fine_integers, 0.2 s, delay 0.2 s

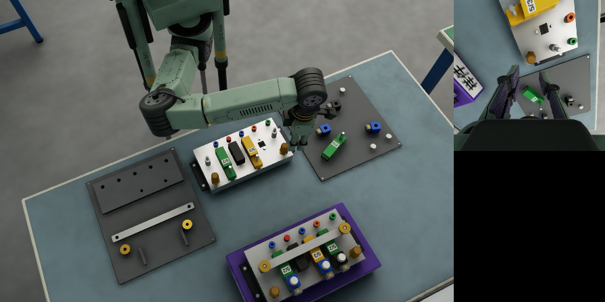R 653 131 123, -1 -1 -100, -93 35 1, 38. Base. Camera 1079 -246 1149, -41 17 -90, 41 91 -2
65278,13082,12294,17763,-25740,-38,3758,0,0,0

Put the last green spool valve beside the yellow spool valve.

68435,23421,9758,25189,-18744,-91,3758,-9,6,2
